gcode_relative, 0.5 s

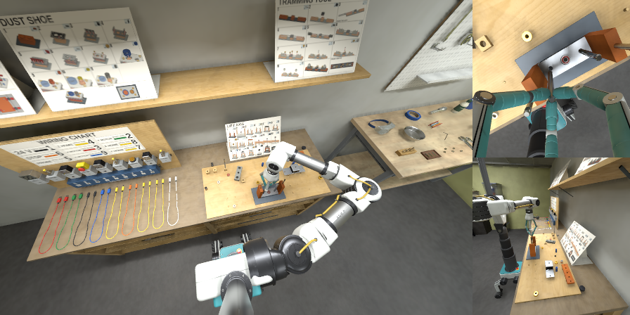R 371 -277 190, 0 0 -100, -87 -49 0, 5, tips 0 -8 198, 7 5 198, -8 5 198. Base. Camera 49 -25 1085, 53 -11 -84, -21 -98 0

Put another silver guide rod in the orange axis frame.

G91 G1 X2.9 Y-1.0 Z-1.6 A-0.4 B0.7 C0.0 S0.0
